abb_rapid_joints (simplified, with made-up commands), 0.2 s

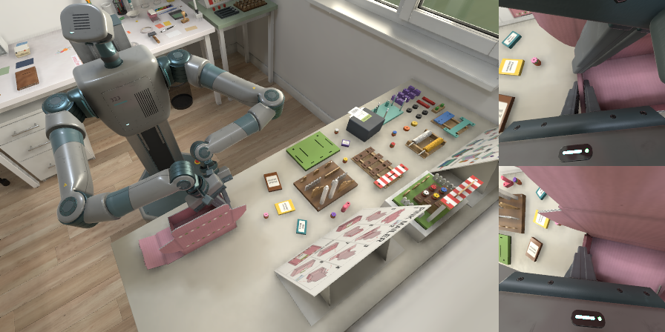R joints 79 12 -74 89 -107 80 -103, 660 102 79, 20 36 -91, 0 -93 -36, 0. L joints 80 34 -91 121 -135 85 -95, 633 107 23, 57 -3 -82, -7 -100 -1, 13. Torso joints 549. Base. Camera 1110 -31 941, -53 28 -80, 54 84 -6
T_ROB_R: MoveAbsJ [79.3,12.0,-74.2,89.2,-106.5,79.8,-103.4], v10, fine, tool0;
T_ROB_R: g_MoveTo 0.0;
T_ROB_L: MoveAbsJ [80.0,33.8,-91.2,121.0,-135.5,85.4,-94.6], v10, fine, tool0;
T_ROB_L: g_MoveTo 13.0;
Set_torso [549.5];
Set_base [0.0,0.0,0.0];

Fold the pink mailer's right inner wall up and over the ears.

T_ROB_R: MoveAbsJ [81.2,11.7,-74.4,89.0,-104.9,82.5,-103.1], v40, fine, tool0;
T_ROB_L: MoveAbsJ [80.1,33.9,-90.9,120.9,-135.0,85.1,-94.7], v10, fine, tool0;
T_ROB_L: g_MoveTo 0.0;
Set_torso [548.0];
Set_base [0.1,0.1,0.0];
